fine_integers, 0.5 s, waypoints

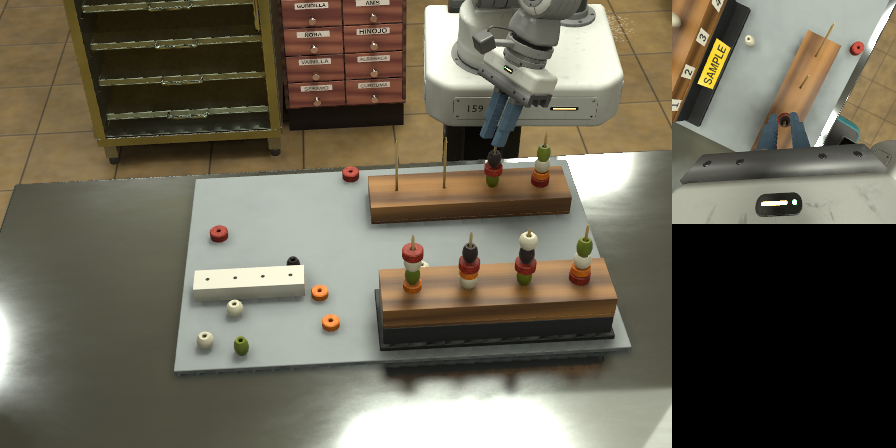R 419 -31 1041, 22 -30 -93, -81 -59 0, 17. Camera 1651 -162 1930, -75 -7 -65, -6 100 -4
41858,-3108,104096,26081,-13295,5011,1700

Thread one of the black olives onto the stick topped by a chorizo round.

41872,-3102,104123,26074,-13299,5027,1100
